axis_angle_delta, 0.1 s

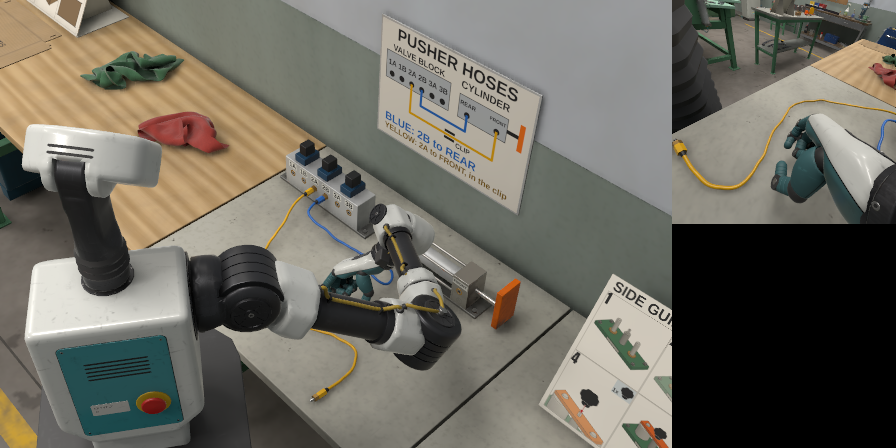R 312 -388 56, -35 23 -91, 59 81 -2, 10, tips 18 29 106, 18 65 108, 7 43 75, -10 40 66, -22 39 60. Base. Camera -806 -166 1361, 72 -13 -68, -18 -98 0

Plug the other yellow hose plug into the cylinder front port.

position: -1.7 0.6 -0.5; rotation: 0.13 -0.02 0.99 9.9; thumb: 0.0 0.0 0.0; index: -0.1 0.0 0.0; middle: 0.0 0.0 0.0; ring: 0.0 0.0 -0.1; little: 0.0 0.0 0.0
base: 0.0 0.0 0.0
